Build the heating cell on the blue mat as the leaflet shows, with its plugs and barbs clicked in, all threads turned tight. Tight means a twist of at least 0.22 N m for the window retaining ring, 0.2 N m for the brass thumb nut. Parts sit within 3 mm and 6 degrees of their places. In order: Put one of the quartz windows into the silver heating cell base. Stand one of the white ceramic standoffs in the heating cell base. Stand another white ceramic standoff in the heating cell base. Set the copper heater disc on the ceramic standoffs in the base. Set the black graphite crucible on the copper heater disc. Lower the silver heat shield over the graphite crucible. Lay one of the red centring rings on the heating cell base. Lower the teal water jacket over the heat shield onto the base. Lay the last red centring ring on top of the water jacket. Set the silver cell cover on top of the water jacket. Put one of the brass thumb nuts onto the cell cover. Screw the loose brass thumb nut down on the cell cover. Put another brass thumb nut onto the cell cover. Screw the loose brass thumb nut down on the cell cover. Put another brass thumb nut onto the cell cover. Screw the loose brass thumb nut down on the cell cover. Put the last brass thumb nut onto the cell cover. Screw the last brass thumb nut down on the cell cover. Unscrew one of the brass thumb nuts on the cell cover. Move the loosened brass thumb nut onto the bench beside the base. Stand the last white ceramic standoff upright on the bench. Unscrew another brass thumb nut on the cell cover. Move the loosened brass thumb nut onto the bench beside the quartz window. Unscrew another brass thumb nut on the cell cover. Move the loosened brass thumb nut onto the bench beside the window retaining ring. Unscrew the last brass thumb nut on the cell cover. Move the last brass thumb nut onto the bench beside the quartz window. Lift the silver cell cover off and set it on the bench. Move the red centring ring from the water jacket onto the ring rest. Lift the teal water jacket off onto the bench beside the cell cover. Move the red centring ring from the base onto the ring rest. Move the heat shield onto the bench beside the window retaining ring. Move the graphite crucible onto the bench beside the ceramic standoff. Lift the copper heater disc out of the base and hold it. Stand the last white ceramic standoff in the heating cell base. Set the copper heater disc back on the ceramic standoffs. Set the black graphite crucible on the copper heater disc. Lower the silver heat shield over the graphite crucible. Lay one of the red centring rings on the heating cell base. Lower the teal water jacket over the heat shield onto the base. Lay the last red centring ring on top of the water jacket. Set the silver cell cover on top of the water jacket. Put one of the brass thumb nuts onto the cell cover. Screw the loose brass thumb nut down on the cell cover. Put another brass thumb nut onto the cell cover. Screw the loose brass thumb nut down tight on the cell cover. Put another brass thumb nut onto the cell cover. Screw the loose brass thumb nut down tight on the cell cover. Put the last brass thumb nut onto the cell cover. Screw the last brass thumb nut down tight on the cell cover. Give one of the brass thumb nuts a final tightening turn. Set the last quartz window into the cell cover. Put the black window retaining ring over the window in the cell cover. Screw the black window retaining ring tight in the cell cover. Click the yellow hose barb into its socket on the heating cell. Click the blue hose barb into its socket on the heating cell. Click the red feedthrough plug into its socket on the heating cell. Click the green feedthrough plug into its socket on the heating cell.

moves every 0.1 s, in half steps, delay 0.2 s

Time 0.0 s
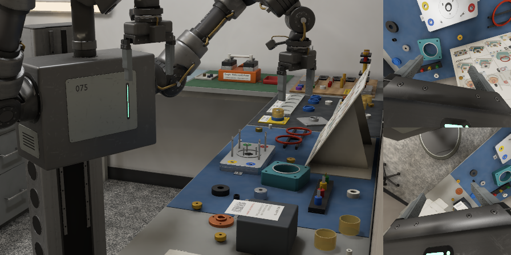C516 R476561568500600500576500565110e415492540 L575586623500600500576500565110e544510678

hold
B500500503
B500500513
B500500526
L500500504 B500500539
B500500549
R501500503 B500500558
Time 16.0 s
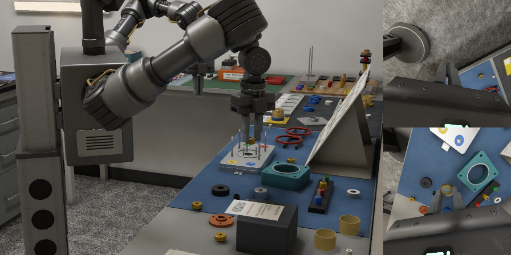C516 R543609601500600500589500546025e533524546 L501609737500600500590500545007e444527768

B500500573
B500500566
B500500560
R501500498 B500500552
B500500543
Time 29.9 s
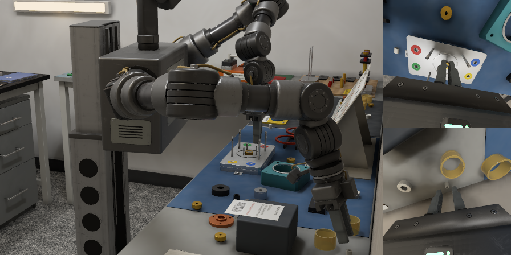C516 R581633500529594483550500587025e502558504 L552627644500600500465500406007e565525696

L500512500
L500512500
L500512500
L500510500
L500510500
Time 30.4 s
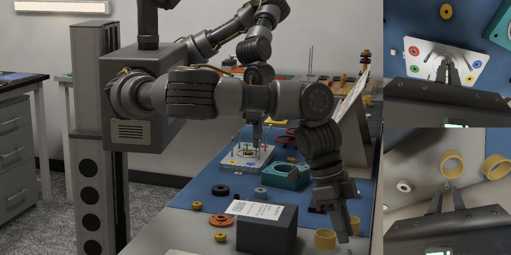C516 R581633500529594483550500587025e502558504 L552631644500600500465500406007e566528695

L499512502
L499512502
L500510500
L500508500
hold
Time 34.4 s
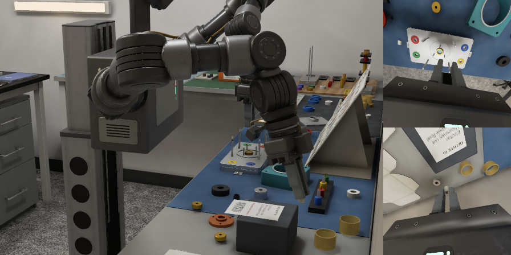C516 R544609494527594479560500580011e464542505 L539612636499600500454500411021e552515692

R501498503 B457502440
B463502449
B473501463
R506502500 B485501480
L506502500 B496500499
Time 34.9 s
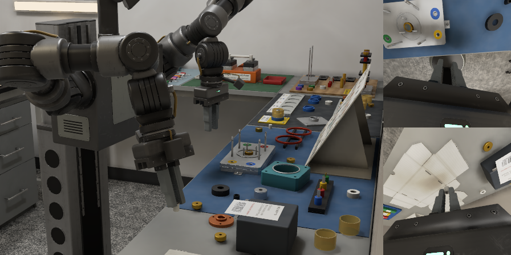C516 R487608487523594474575500566011e412542513 L512611626500600500437500422021e537515678

R513502501 B501500516
R508502501 B501500534
R503498503 L500500504 B500500548
R500496504 L498498506 B500500559
B500500564
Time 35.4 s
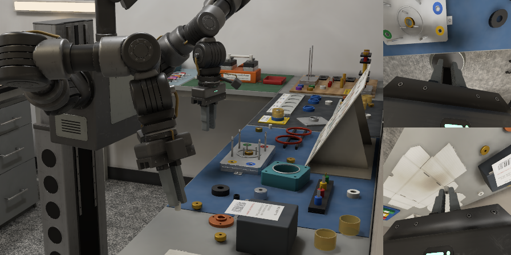C516 R502609492525594476570500572011e425542513 L515612633500600500444500417021e535515688

R504502502 L504500502 B500500566
B500500562
B500500553
B500500538
R496498498 B500500523
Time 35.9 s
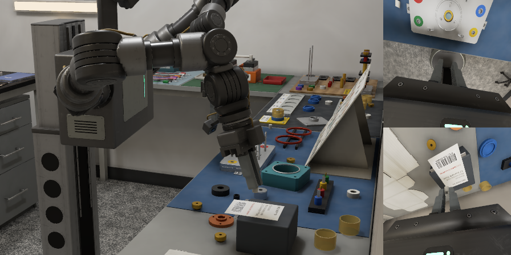C516 R541609516529594482551500586011e461542517 L521611656500600500464500407021e527515713

R495500496 L498500495
R496500494
R497500497
hold
hold
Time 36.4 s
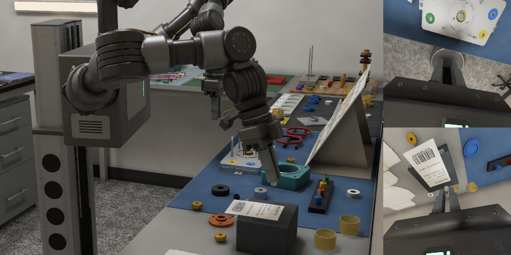C516 R546608520530594484548500588011e466542518 L521611659500600500468500405021e525515717

hold
hold
R495486517500492500500 L515502521500496500504
R493472543500480500500e489476506 L531506545500492500500
R496476583500462500500e491468511 L551508575500486500500
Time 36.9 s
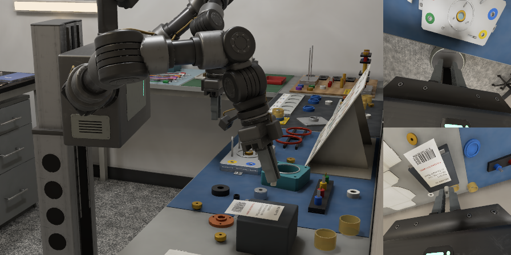C516 R545608521531594484546500589011e466542518 L522612660500600500469500405021e526515718

R501488617500446500500e504476512 L564510596500484500500
R503498633500438500500e516486513 L571512605500482500500
R506500637500434500500e525486519 L575514607500482500500
R504502638502434501500e535494521 L576512605500482500500
R501500639502434501500 L573512606501480498500
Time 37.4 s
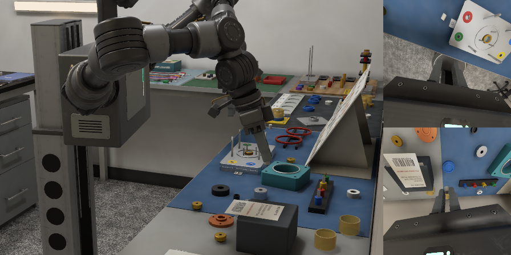C516 R546605549535594499501501600011e468536522 L538614684500600500483500401025e529520741

R500500641502434501500 L574512609501480498500
R501500639500434500500 L575512607501480498500
R501500639500432500500e558484548 L578512606501480498500e495538569
R501500639502434501500e560482555 L577512607501482498500
R499500638502434501500e561484562 L575514607502482501500
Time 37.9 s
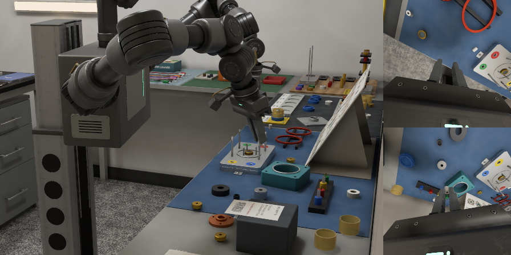C516 R546605586529594518444501583011e481533531 L558618712500600499501499400025e527528763

R498500636502434501500e564488570 L573516601502482501500
R498500636502434501500e566490577 L561536584501484498500
R498498636502434501500e566492586 L546554562501486498500
R498500636500434500500e562492595 L527556535e515546515
R499502634501434498500e559494604 L511542511e514544512
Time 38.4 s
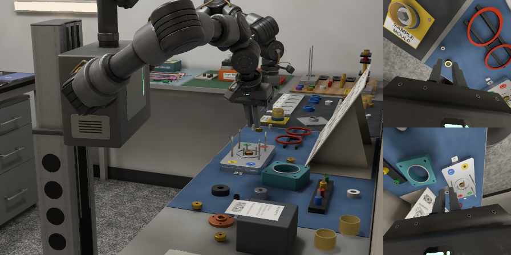C516 R545605621512594531407500537011e498529551 L574626736499600500516500401025e528536772

R497516627503434499500e557504608 L502526501
R496536609502440501500e551516601 L500514500501500498500
R496566572500460500500 L499506497
R499584534501484498500
R500574506
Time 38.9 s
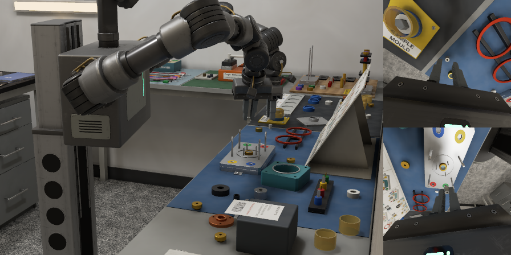C516 R545612651494594533401500484011e512532577 L576633738500600500517500401025e530543774

R499552497502500501500
R499528497
R500516500
hold
hold
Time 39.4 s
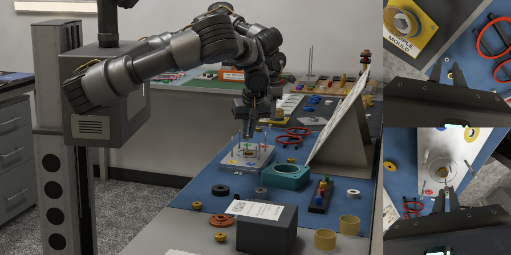C516 R545625652494594534402500483011e516540577 L576633738500600500517500401025e530543774

hold
hold
R500500500
R500504500
R503510499
R503512499
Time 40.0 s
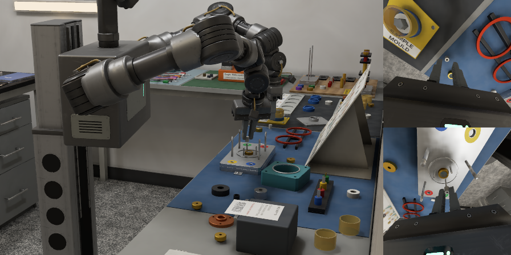C516 R545625652494594534401500483011e516540577 L576633738500600500517500401025e530543774

R500512500
R498512499
R500514500
R501514498
R501512498
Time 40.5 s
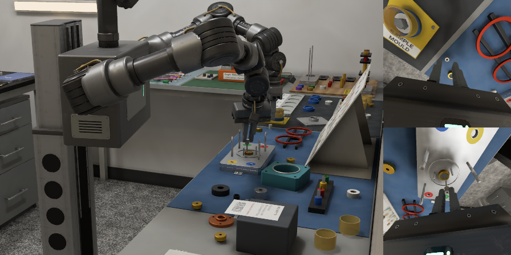C516 R545628652494594534401500483011e517543577 L576633738500600500517500401025e530543774

R501510498
R501512498
R501512498
R501512498
R501512498
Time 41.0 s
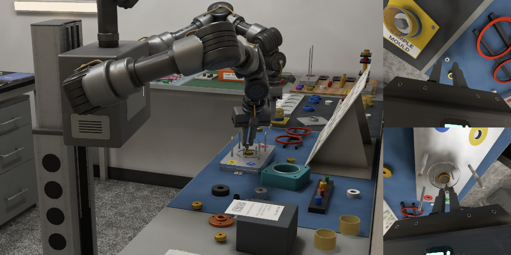C516 R545631652494594534401500483011e518545577 L576633738500600500517500401025e530543774

R501512498
hold
R500500500
R501500498
hold
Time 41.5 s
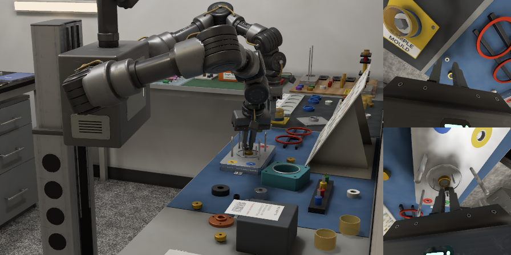C516 R545633652494594534401500483011e518546577 L576633738500600500517500401025e530543774

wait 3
L500502500
L500516500
L500530500
L501530498
L501524498e507522505
L498516499e504520506
R501500498498500499510 L498510499500500500484e501516507
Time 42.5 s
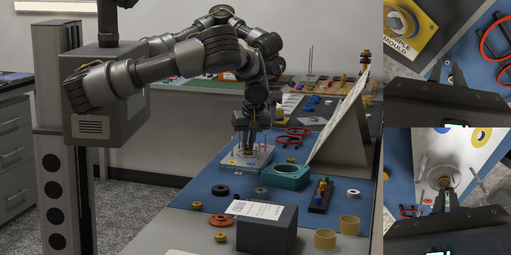C516 R545633652494594534401500483011e518546577 L576638738500600500517500401025e531547774

Le501510503
hold
L500500500
R500494500 L500494500500500500497
R500472500 L500472500
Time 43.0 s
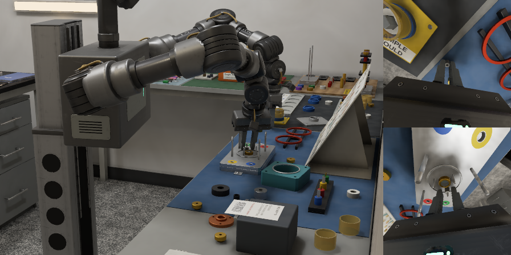C516 R545634652494594533401500483021e518546578 L575640738500600500517500401011e532549775

R499442497 L500444500
R495412487 L499408497
R491400470498498499540 L497384492500504500500e476430486
R480432427494496498540 L488380471500526500500e475418470
R471478386490494498540 L479394446502550501500e476412453
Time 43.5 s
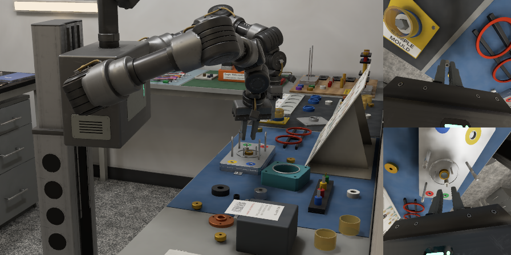C516 R545620650494594533401500483021e513536575 L576626737500600500516500401010e528539774

R470506364487494499540 L472426417502572501500e485424442
R469510360487494499529 L464458394502584501500e495446438
R468510361488494497500 L459484386500590500500e505466435
R467510365488494497500e439490423 L457496383499592502500e512480434
R469510366488494497500e438490431 L457500383499590502500e518488430
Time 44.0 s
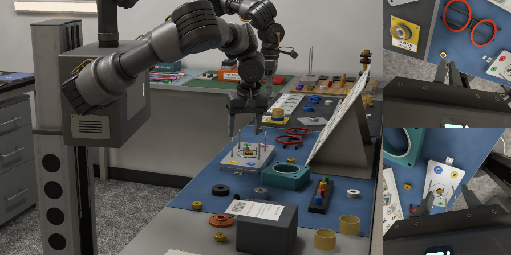C516 R538615619495597524402500478074e500530553 L569605718500600501461501408010e525522759

R470510362486494497500 L457502378500590500500
R470510364486494497500 L456500380498590499500
R468510363488494497500e438522431 L457500378497592501500
R468508363488494497500e437526433 L456500380499590502500
R468510361486494497500e436522441 L456500380500590500500
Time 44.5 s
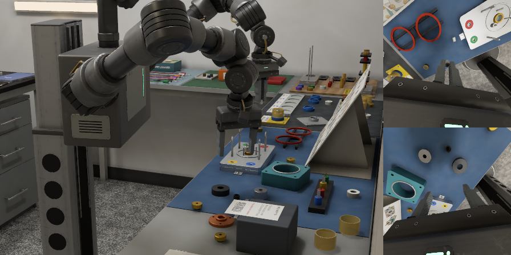C516 R529618583497599514404501473074e483531534 L557605687500600500405501468010e528518738

R470508362486494497500e436516452 L458500381500588500500
R471512367486494497500e437522454 L457502383499590502500
R475534388488496497500e453530461 L459514386497590501500
R482556413490496498500e472538469 L463532396497586501500
R491560449e491534481 L475564429500560500500
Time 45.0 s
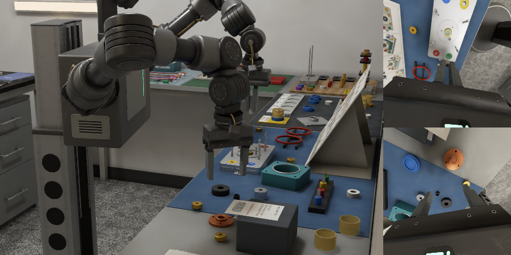C516 R521621548500600504406501467074e466538520 L546606655500600501412500548010e525516710

R499548480496500498500 L490586468500530500500
R503530499 L499580493
R502516505 L501554503
R499506502 L499530502
L498516499
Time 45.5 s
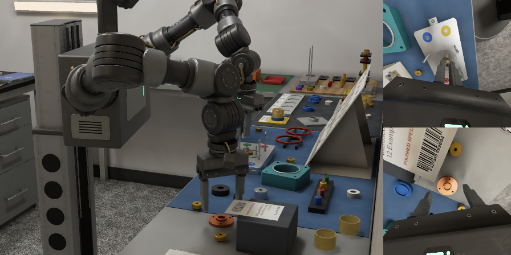C516 R519633539500600500406500466074e466544517 L542623642500600501436499577010e528525698

L500506500
hold
hold
hold
hold
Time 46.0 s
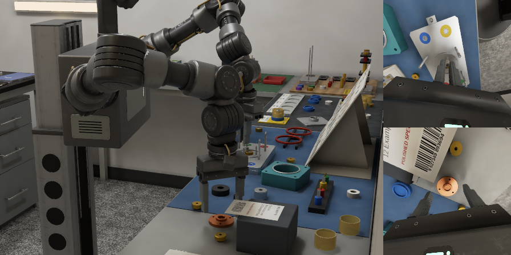C516 R519634539501600500406501466074e465544517 L542626642500600500436500577010e529527698

L501500503
L502500505
L500504504
L499508502
L500512500
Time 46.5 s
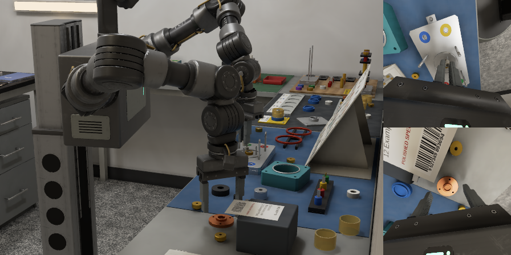C516 R519634539501600500406501466074e465544517 L542626643500600500436500577010e529527698

L500512500
L500512500
L500510500
L500510500
L500510500
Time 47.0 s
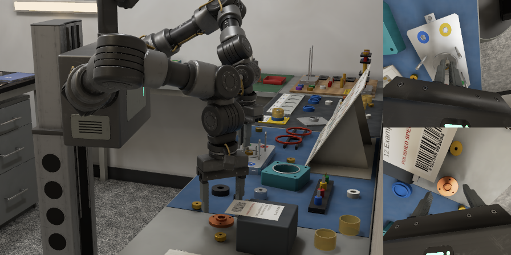C516 R519634539501600500406501466074e466544517 L542629643500600500436500577010e530529698

L499512502
L499512502
L500510500
L500510500
L500510500
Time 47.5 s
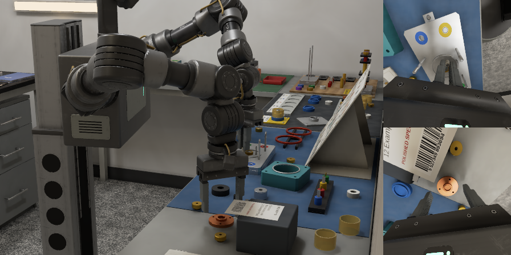C516 R519634539501600500406501466074e466544517 L542632643500600500436500577010e531531697

L500510500
L500506500
hold
hold
R498518504e506516496
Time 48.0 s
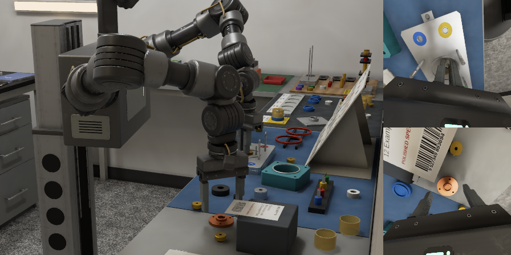C516 R519634539501600500406501466074e466544517 L542634643500600500436500577010e532532697

R498536506501498503500e510532491
R497538501e509532493 L502502501
R500530500500500500500
R500518500
R499510502500500500481 L499502502500500500511
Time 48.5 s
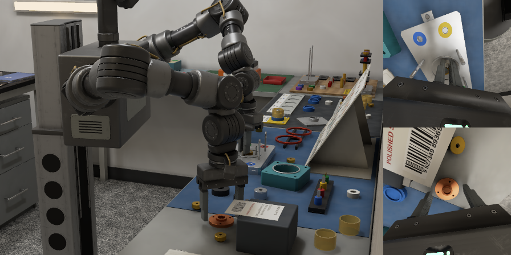C516 R519641539500600500406500466074e467550516 L542634643500600501436500577010e532532697

R500506500
hold
hold
R499494502 L500494500
R499470502 L500470500
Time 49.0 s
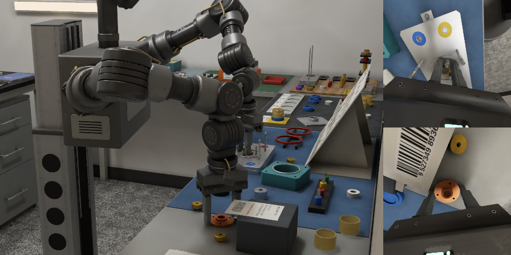C516 R519642539500600500406500466059e468550516 L542634643500600501436500577021e532532697

R502440501500500500495 L501440503498498499500
R501404503 L506412511498490499500
R501378509500498500500e482438517 L514400523500476500540e471440533
R506374533500486500500e494420534 L536432549500446500540e490464550
R516386561500472500500e511408552 L556476573500420500540
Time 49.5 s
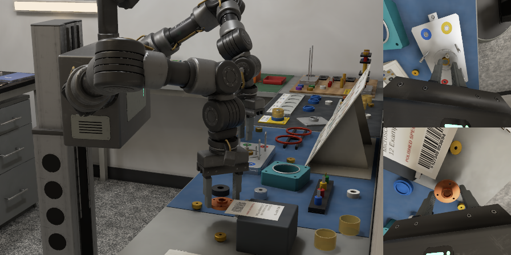C516 R519624540500600500406500465059e464542517 L543618645500600500430500571021e527522702

R526422595497462501500e536424560 L569504589499408502540
R533458620499456502500e556446564 L571510590499406502540
R535484631500452500500e568462567 L569512589500406500540
R532496632502452501500e572470571 L566510586500406500527
R531500634502454501500e575476576 L566508588500406500500
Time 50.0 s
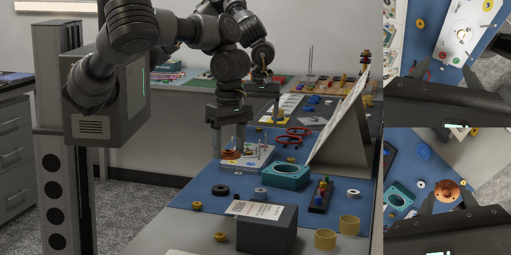C516 R526607565500600499423499436059e474524533 L560616666500600499400500499093e533525720

R532500637502454501500e573482584 L567508588502406501500
R535500636501452498500e573490586 L567510588502408501500
R534500633503452499500 L566508586501408498500
R534500633503454499500 L566508586501408498500
R533500635502454501500 L566508586500408500500
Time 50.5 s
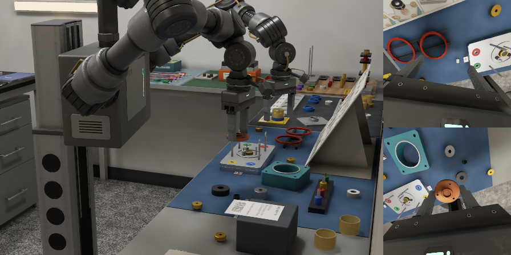C516 R534607600500600499457499410059e493520555 L578618689499600499436499423106e538532735

R535500636500452500500 L566510588500408500500
R534500633501452498500 L564514585503408499500
R531510630501452498500e534504622 L558528574503412499500
R528526620503456499500e530514616 L545544558500424500500
R521560580502470501500 L527550533500456500500
